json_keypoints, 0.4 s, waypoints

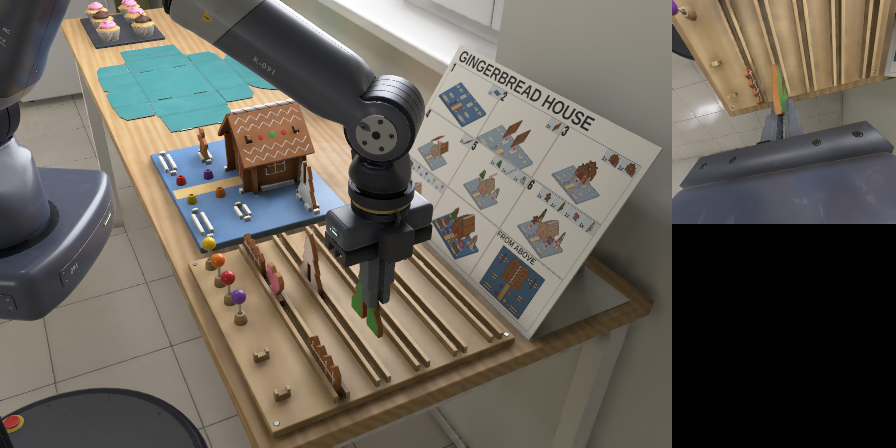R 585 -109 124, 0 0 -100, 84 54 0, 6. Base. Camera 578 -691 620, -6 82 -57, 100 8 1
{"arm": {"points": [584.4, -109.0, 244.3, 573.7, -116.6, 124.2, 595.8, -102.4, 124.3]}, "base": [0.0, 0.0, 0.000]}

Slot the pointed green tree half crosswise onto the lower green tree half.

{"arm": {"points": [533.2, 19.8, 327.3, 525.7, 10.0, 207.4, 540.3, 28.7, 207.3]}}
